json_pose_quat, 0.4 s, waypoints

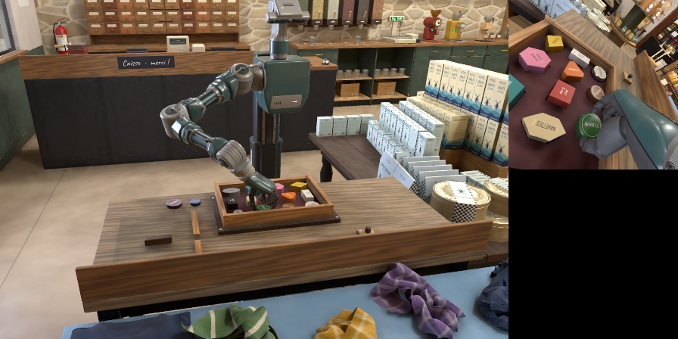R 524 -211 45, 0 0 -100, 25 97 0, 28, tips 16 17 124, 17 76 126, 6 45 62, -10 43 55, -23 42 50. Base. Camera 1646 -577 699, -88 26 -40, 28 96 1
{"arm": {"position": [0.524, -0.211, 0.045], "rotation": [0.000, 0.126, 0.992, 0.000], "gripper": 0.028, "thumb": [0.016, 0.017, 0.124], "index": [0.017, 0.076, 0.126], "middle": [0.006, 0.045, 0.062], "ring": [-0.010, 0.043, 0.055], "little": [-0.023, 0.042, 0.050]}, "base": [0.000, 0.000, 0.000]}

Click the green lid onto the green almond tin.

{"arm": {"position": [0.524, -0.211, 0.042], "gripper": 0.033, "thumb": [0.014, 0.012, 0.124], "index": [0.021, 0.081, 0.126], "middle": [0.006, 0.045, 0.063], "ring": [-0.010, 0.043, 0.056], "little": [-0.022, 0.041, 0.051]}}
